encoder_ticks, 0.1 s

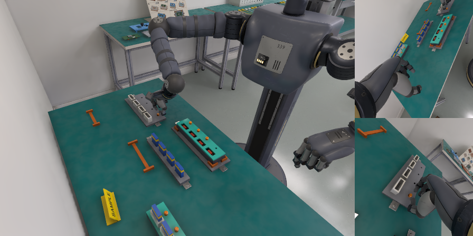R joints 89 41 -110 107 72 -106 163, 466 -274 31, 0 0 -100, -10 -100 0, 9, tips 18 30 106, 18 64 108, 7 44 74, -10 40 66, -21 39 60. L joints 49 93 -43 126 100 -58 -9, 410 317 183, -1 1 -100, -74 67 1, 27, tips 15 -18 124, 15 -76 125, 7 -43 74, -10 -40 66, -21 -39 59. Torso joints 644. Base. Camera 919 356 646, -51 -57 -64, -75 66 1
3056,2519,800,3266,2866,840,3901,9,18,30,106,18,64,108,7,44,74,-10,40,66,-21,39,60,2601,3101,1564,3485,3189,1387,1944,27,15,-18,124,15,-76,125,7,-43,74,-10,-40,66,-21,-39,59,644,0,0,2048

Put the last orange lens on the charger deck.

3039,2520,798,3246,2861,850,3911,9,17,30,106,17,63,108,7,44,74,-10,40,66,-21,39,60,2600,3101,1564,3485,3189,1387,1943,27,15,-18,124,15,-76,125,7,-43,74,-10,-40,66,-22,-39,60,645,0,0,2048
